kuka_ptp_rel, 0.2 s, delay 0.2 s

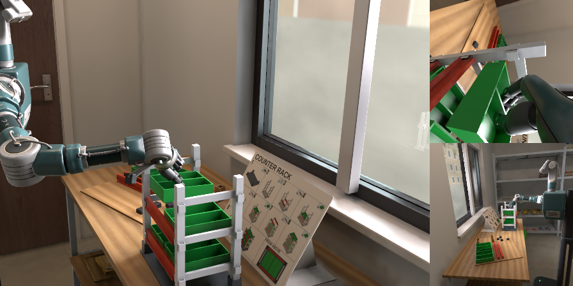R joints 47 68 -38 74 122 -77 -122, 570 -371 255, 59 19 -78, -26 97 5, 0, tips 15 40 124, 24 54 125, 6 55 125, -10 43 56, -22 42 51. Torso joints 730. Base. Camera 394 -1628 776, 21 93 -30, 98 -21 2

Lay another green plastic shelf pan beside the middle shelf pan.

PTP_REL {A1 -0.75, A2 -0.33, A3 -0.01, A4 -0.41, A5 -0.03, A6 0.44, A7 -0.80}
